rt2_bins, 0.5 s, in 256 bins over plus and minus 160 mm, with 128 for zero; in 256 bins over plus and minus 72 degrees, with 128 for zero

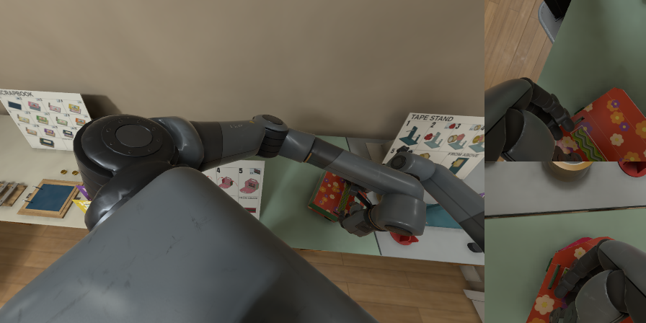R 612 -117 119, 11 73 -67, -10 -66 -74, 12, tips 17 32 124, 25 61 125, 6 61 126, -13 40 67. L 442 -155 167, 71 7 -70, 69 12 72, 26, tips 16 -26 123, 25 -68 125, 6 -68 124, -13 -40 66. Base. Head 40 60. Camera 98 43 742, 38 32 -87, 64 -77 0

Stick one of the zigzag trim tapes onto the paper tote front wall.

0 128 127 130 128 128 128 200 128 128 128 128 128 128 128 128 127 128 128 128 126 132 142 128 128 125 183 128 129 128 128 127 128 128 127 128 128 128 128 128 128 128 128 128
